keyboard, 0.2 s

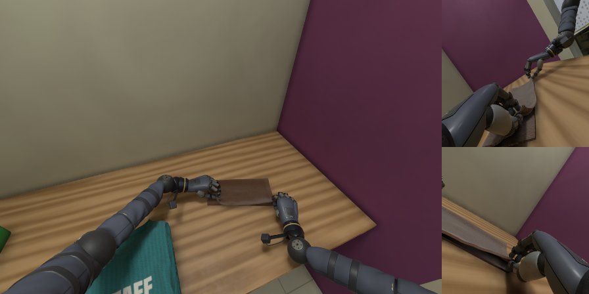R 233 671 403, -2 73 68, 6 -68 73, 4, tips 16 39 123, 22 58 126, 4 57 125, -13 61 122, -29 62 110. L -23 669 434, 58 82 1, -80 57 -21, 6, tips 17 -37 123, 21 -59 126, 3 -57 125, -13 -60 122, -29 -62 110. Base. Head 0 41. Camera 703, 0 66 75, 100 0 0

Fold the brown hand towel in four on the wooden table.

R> a1 z24 thumb 0 -2 0 index -1 3 -2 middle -1 4 -1 ring 0 -2 -1 little 1 -1 0 L> w1 z20 thumb 0 2 -1 index 0 0 -2 middle 1 -2 -1 ring 1 -1 0 little 0 0 -1
